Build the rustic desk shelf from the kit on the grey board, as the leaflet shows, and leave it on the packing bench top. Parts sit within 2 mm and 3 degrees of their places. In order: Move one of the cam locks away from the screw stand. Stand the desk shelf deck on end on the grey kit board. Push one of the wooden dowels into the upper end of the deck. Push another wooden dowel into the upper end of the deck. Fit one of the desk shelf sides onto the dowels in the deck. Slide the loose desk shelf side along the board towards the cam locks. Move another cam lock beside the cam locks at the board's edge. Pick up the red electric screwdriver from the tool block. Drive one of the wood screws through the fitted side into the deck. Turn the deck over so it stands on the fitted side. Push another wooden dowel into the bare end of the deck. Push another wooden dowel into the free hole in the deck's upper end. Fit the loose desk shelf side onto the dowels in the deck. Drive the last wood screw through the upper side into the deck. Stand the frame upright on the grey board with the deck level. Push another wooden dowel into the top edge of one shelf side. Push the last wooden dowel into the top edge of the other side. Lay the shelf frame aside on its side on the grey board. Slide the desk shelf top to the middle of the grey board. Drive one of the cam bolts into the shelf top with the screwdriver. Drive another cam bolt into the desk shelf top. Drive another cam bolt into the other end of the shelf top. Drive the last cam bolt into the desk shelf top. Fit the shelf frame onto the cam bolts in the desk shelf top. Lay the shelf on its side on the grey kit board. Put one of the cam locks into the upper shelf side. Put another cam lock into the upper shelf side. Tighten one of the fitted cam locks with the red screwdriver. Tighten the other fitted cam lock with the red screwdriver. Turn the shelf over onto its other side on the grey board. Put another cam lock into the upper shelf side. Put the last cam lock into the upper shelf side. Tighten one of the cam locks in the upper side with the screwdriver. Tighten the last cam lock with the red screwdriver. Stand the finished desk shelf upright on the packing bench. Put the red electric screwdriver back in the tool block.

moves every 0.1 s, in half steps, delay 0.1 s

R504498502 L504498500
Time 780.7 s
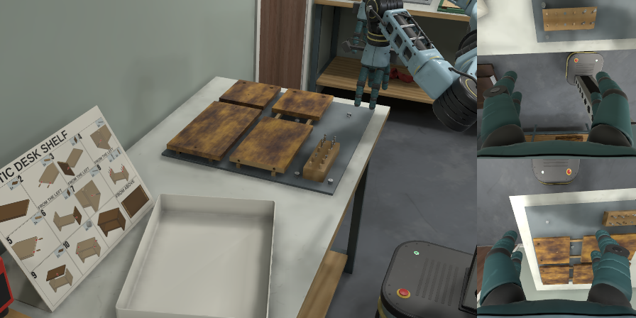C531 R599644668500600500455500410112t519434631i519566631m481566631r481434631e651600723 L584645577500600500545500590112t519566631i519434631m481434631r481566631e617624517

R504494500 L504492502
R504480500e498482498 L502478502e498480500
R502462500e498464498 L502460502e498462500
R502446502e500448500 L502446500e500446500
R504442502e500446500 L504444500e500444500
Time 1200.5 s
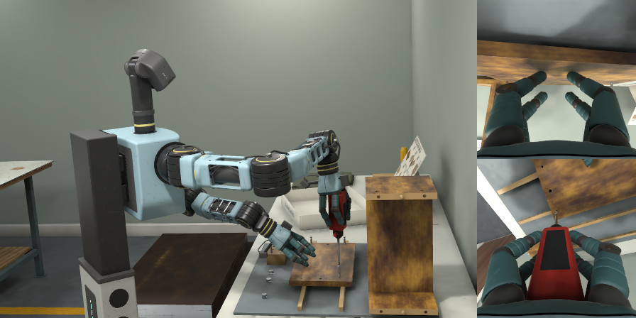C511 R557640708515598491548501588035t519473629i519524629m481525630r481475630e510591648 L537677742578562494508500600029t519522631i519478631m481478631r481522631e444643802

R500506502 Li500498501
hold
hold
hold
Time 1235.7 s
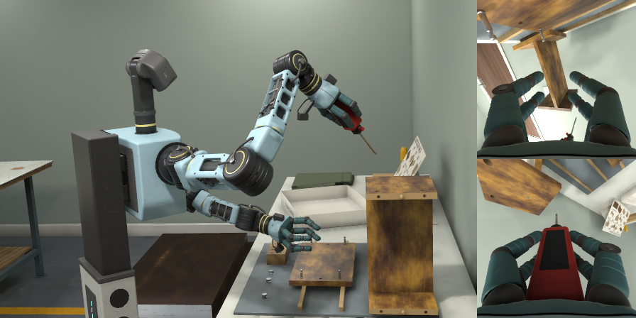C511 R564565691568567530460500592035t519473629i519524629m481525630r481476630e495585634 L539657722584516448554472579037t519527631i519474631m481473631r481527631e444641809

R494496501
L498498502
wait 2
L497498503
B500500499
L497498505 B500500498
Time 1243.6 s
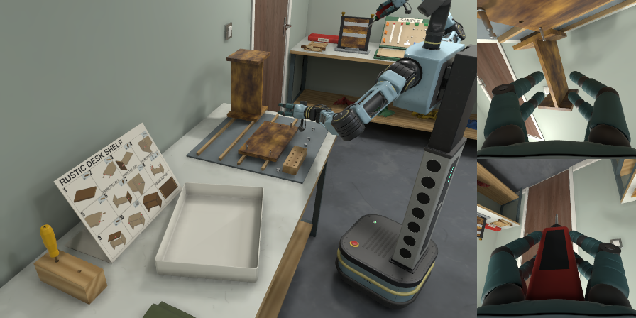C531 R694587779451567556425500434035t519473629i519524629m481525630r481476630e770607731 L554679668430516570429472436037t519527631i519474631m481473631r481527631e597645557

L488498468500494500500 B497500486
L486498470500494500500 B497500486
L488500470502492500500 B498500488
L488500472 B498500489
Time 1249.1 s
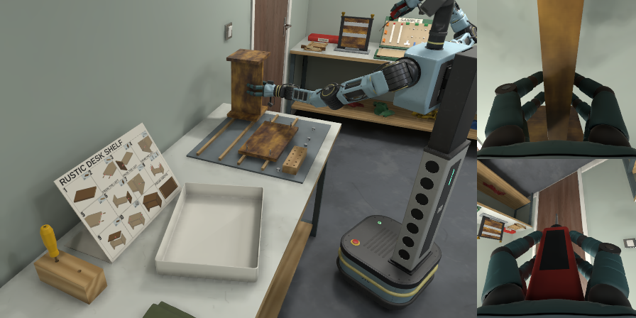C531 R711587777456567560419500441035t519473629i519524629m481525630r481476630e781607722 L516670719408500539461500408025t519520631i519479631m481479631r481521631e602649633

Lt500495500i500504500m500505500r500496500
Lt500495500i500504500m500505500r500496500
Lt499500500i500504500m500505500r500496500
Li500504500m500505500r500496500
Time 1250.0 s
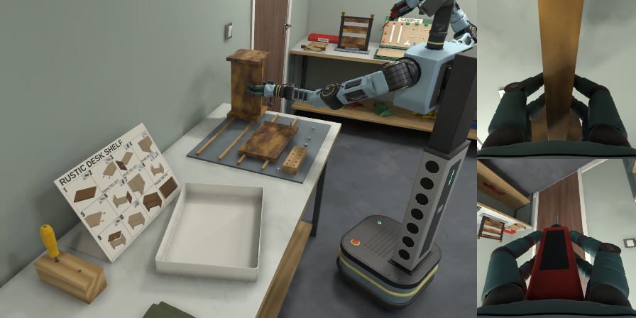C531 R711587777456567560419500441035t519473629i519524629m481525630r481476630e781607722 L516670719408500539461500408011t519515631i519487631m481487631r481515631e602649633

Lt500467477i500545460m500546459r500453459
hold
Lr500454460
Lt500468479
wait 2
L500482496
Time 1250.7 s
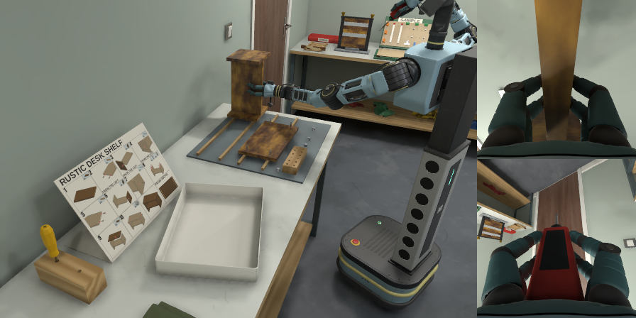C531 R711587777456567560419500441035t519473629i519524629m481525630r481476630e781607722 L516670719408500539461500408009t519513630i519488630m481488631r481513630e602649633

L500464496
L500438496
L504414492500500500500
L512396476492500506500
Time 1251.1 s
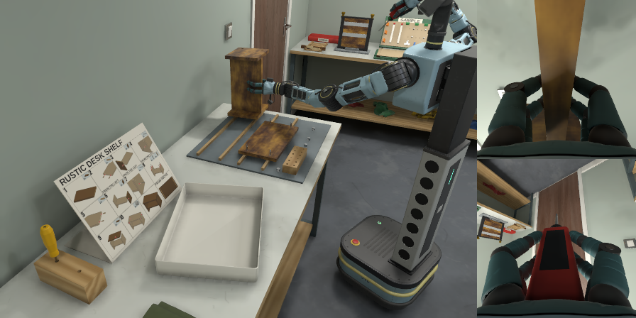C531 R710588778456567560419500441035t519473629i519524629m481525630r481476630e782607722 L515664719408501539461499408008t519513630i519488630m481488631r481513630e600650629

L518394456482500510500
L523412432468500516500e461508416
L527436414458502520500e459506400
L531456402452502524500e463502390
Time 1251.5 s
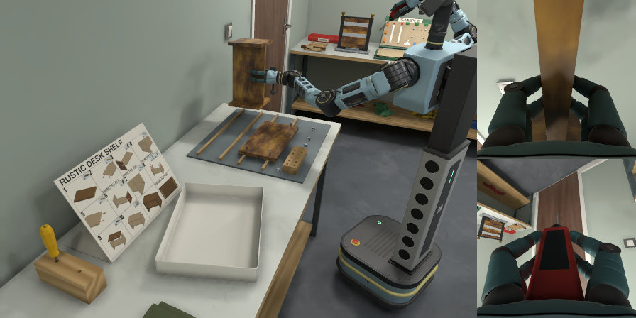C531 R711587777456567560419500441035t519473629i519524629m481525630r481476630e782607722 L519650710408502539462482409008t519513630i519488630m481488631r481513630e594652615

L533464398450502526500m500546458e467494388
L535470398448502526500e473486392
L535476398448502526500e477476394
L535486400448502526500e483470396
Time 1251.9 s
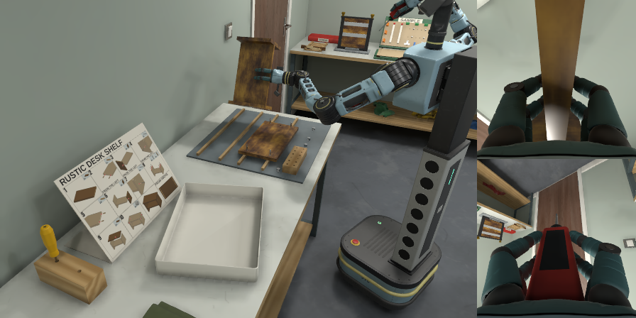C531 R710587777456567560419500441035t519473629i519524629m481525630r481476630e782607722 L525646693408502540464450421008t519513630i519488630m481488631r481513630e588650595

L533496400448500526500e487464398
L533504400448500526500e493458402
L533512398448500526500e497452404
L533520398448500526500
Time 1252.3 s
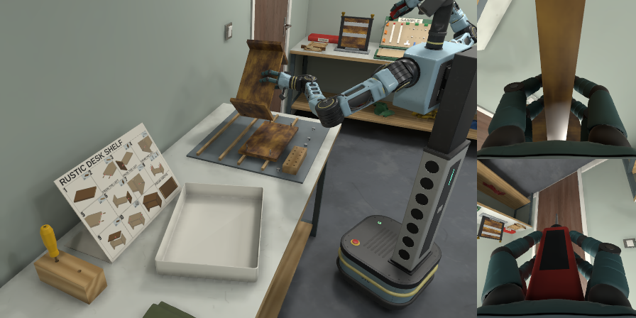C531 R710587777456567560419500441035t519473629i519524629m481525630r481476630e782607722 L530647677409501541473424441008t519513630i519488630m481488631r481513630e587643578

L533526398448500526500
L531530398448500526500
Rm501456473r501544472 L531532400450502526500
Rm501456473r501544472 L533530400450502526500
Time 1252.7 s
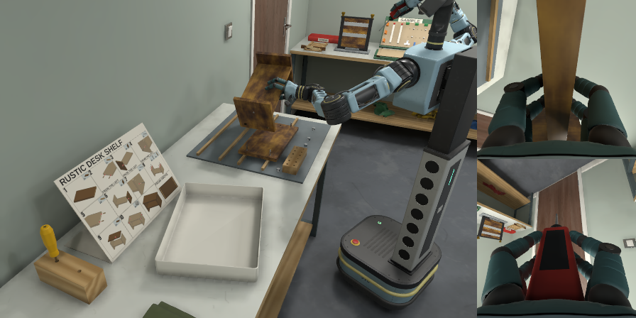C531 R710587777456567560419500441035t519473629i519524629m481525630r481476630e781607722 L536653660409501542484406468009t519513630i519488630m481488631r481513630e588632563

Ri501455471m501456472r501544472 L533528402450500526500
L529532412456500524500
L521538428464500520500
L514540454478500512500
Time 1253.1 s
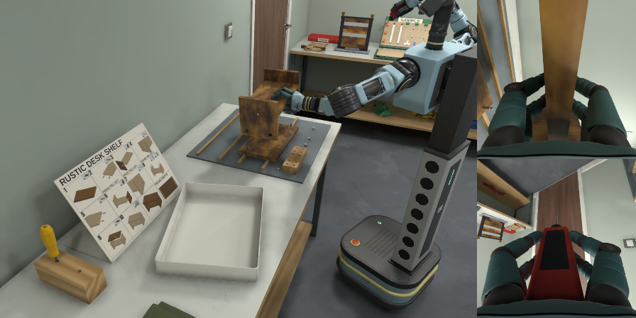C531 R710587777456567560419500441035t519473629i519524629m481525630r481476630e781607722 L541659645410501543497400495009t519513630i519488630m481488631r481513630e591622554

L506534476
L502520492498498504500
hold
hold
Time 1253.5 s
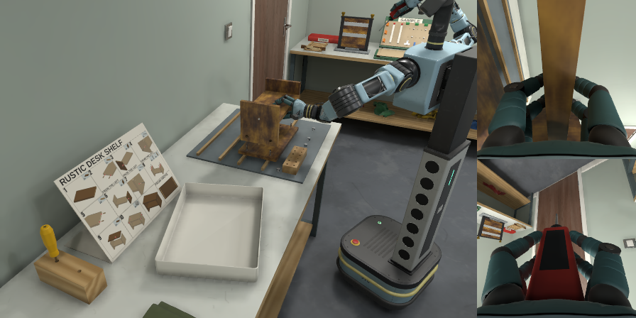C531 R710587777456567560419500441035t519473629i519524629m481525630r481476630e781607722 L541665643409501542499400500009t519513630i519488630m481488631r481513630e591623554

Lt500469480i500544462m500546457
hold
hold
L502500498500500504500
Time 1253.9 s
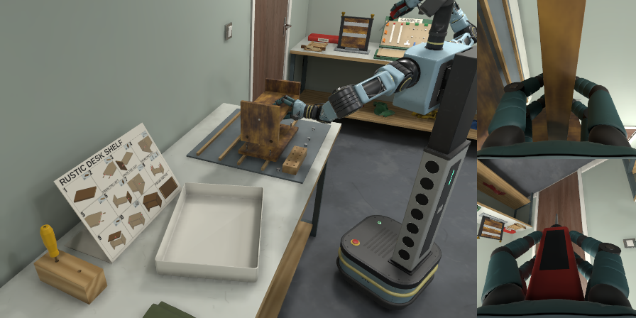C531 R710587777456567560419500441035t519473629i519524629m481525630r481476630e781607722 L542665643409501542499400500009t519513630i519488630m481488631r481513630e591623555

L504504498500502504500
L504512498500502504500
L504514498500502504500
L504512498
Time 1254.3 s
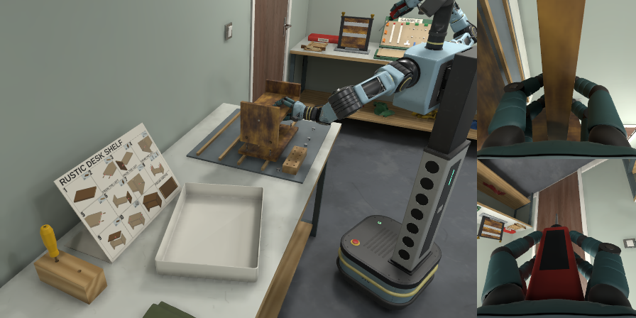C531 R710587777456567560419500441035t519473629i519524629m481525630r481476630e781607722 L542667643410500543500400500009t519513630i519488630m481488631r481513630e591625555

L504508498
hold
hold
hold
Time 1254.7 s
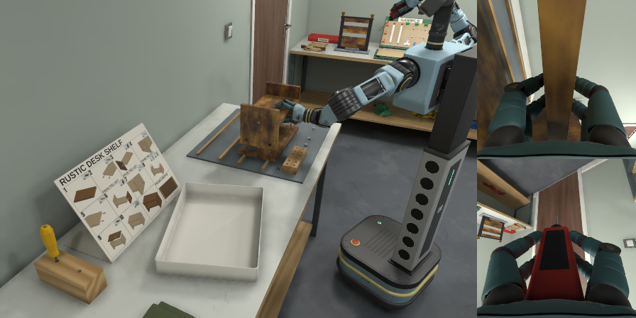C531 R710587777456567560419500441035t519473629i519524629m481525630r481476630e781607722 L542669643410499543501400500009t519513630i519488630m481488631r481513630e591626555

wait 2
L504494500502500504500
L504496502
hold
L504498500502498502500m500546456
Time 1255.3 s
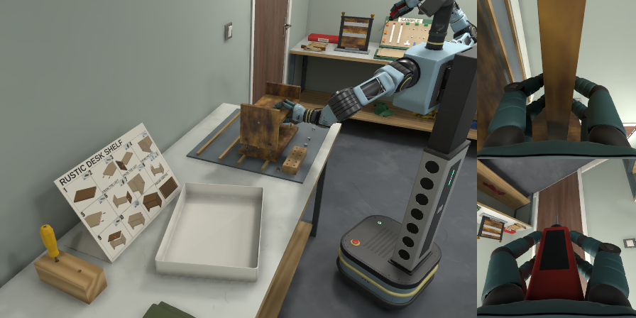C531 R710587777456567560419500441035t519473629i519524629m481525630r481476630e781607722 L542669643410498543502400500009t519513630i519488630m481488631r481513630e591627556

L504500498
L504504498
Ri501455471m501456473r501544472 L502506498
L502508498
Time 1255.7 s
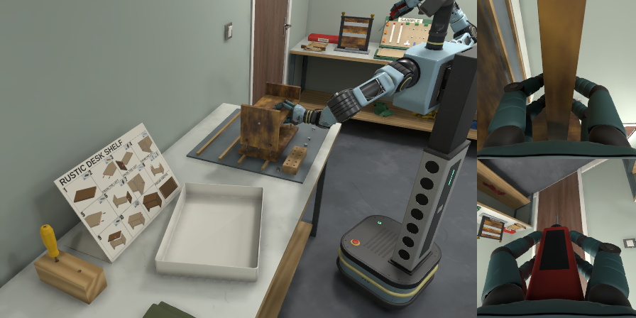C531 R710587777456567560419500441035t519473629i519524629m481525630r481476630e781607722 L542671643409498542502400499009t519513630i519488630m481488631r481513630e591629556

L502512498
L504514498
L504512500
hold
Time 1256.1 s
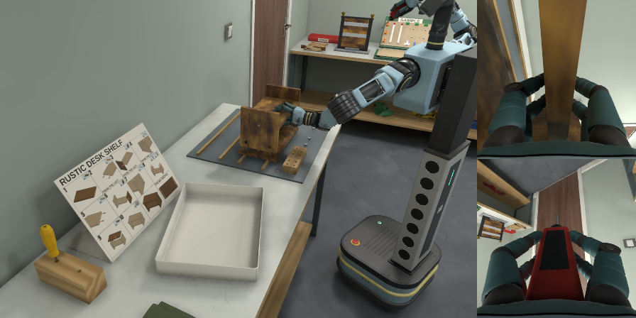C531 R710587777456567560419500441035t519473629i519524629m481525630r481476630e781607722 L542673643409498542502400500009t519513630i519488630m481488631r481513630e591631557

hold
hold
L504502498
L502510498
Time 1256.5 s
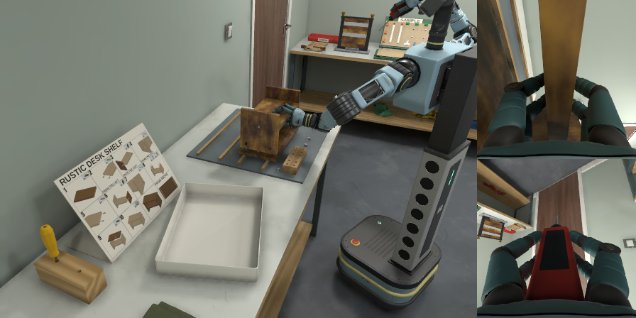C531 R710587777456567560419500441035t519473629i519524629m481525630r481476630e781607722 L542674643409498542502400500009t519513630i519488630m481488631r481513630e591631557

L502520498
L502522500
L504526498
L504530498
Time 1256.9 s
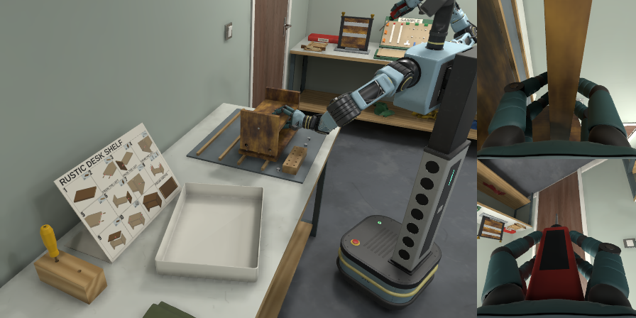C531 R711587777456567560419500441035t519473629i519524629m481525630r481476630e781607722 L542677643409497542503400499009t519514630i519489630m481489630r481514631e592633558

L504528498
Lt500466477i500542461m500544460
hold
hold
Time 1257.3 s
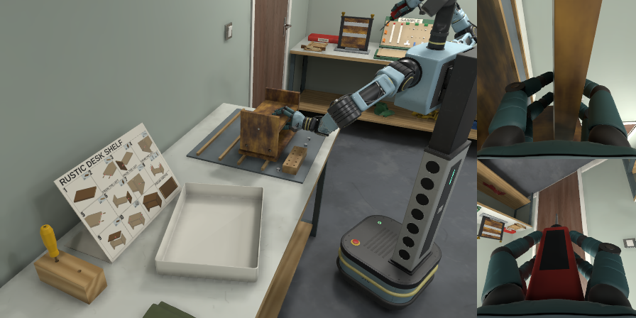C531 R711587777456567560419500441035t519473629i519524629m481525630r481476630e781607722 L542677643409495542504400498009t519515630i519491629m481491630r481515631e592635558

L504526498
L504532498
L504536498
L504540498
Li500540463m500542461r500451458
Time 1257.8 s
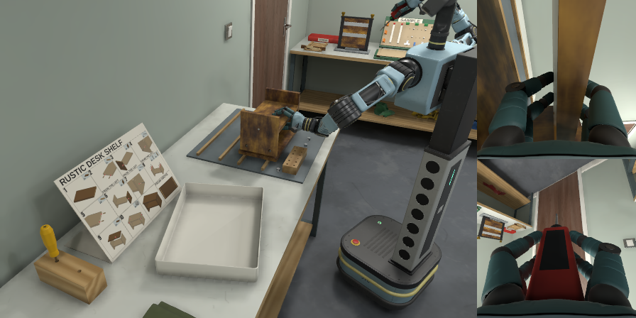C531 R712587777456567560419500441035t519473629i519524629m481525630r481476630e781607722 L542678643410494542505400498009t519517630i519492629m481492629r481517631e592636559

hold
hold
hold
L504520498
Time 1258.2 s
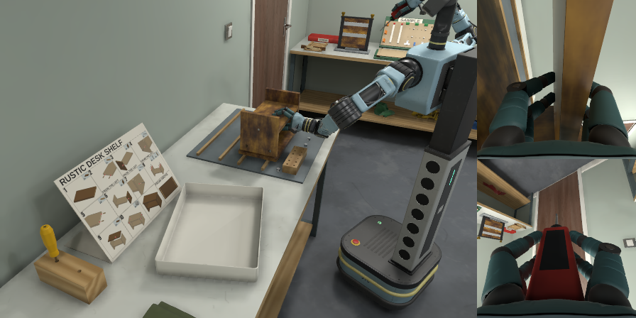C531 R712587777456567560419500441035t519473629i519524629m481525630r481476630e781607723 L542679643410494542506400498009t519518631i519493629m481493629r481518631e592637559

L504508498
L504498498
L504492498
L504492498
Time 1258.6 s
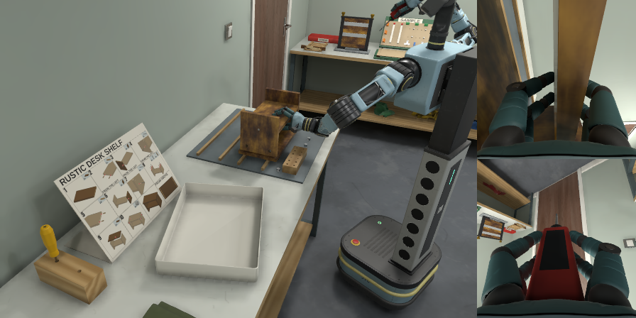C531 R710587777456567560419500441035t519473629i519524629m481525630r481476630e781607723 L542678643410496542504400499009t519516630i519492629m481492630r481516631e592635558

hold
L504494498500500498500t500466478i500542461m500543460r500452460
L504496498
hold
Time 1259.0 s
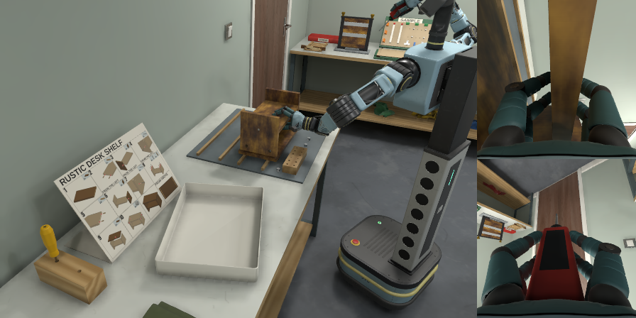C531 R710587777456567560419500441035t519473629i519524629m481525630r481476630e781607722 L542678643410498543502400499009t519515630i519490629m481490630r481515631e592634558

Lt500467479i500542462
hold
R504500498e504494496 L504498498e498496506
Re508490494 Le500494508
Re512484490 Li500542461m500544459r500453461e500492508
R504500496e516480488 Le502492508
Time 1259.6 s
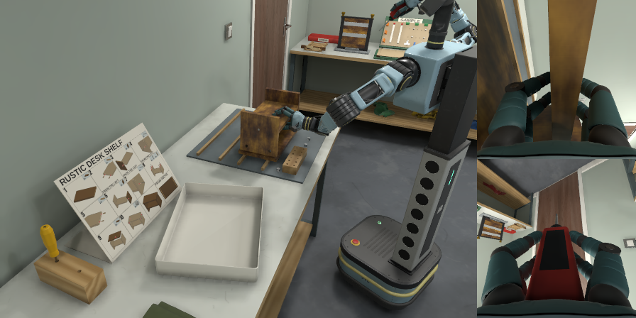C531 R710587777456567560419500441035t519473629i519524629m481525630r481476630e782606721 L542678643410497543502400499009t519515630i519490629m481490630r481515631e592633558

Re518478484 Le504492510
Re520472482 Le504488512
Ri501455471m501456473r501544472e520468480 Le506486514
Ri501455471m501456473r501544472e522464478 Le506484516
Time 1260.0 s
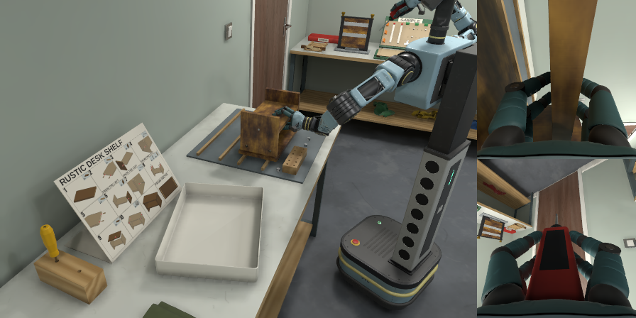C531 R710587777456567560419500441035t519473629i519524629m481525630r481476630e786601718 L542678643410497543502400499009t519515630i519490629m481490630r481515631e592631560

Ri501455471m501456473r501544472e522462476 Le508484516
Ri501455471m501456473r501544472e522460476 L502498498e508482518
Ri501455471m501456473r501544472e520456476 Le510482518
Ri501455471m501456473r501544472e520454476 Le510480520
